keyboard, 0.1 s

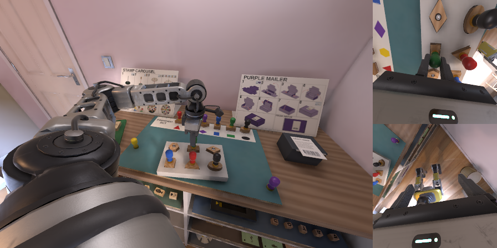R 303 47 -42, 0 100 0, 64 0 -77, 110. L 30 347 379, 0 100 0, -24 0 -97, 25. Base. Head 50 35. Camera 441, 0 57 82, 100 0 0

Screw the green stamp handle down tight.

L> a1 e2 x9
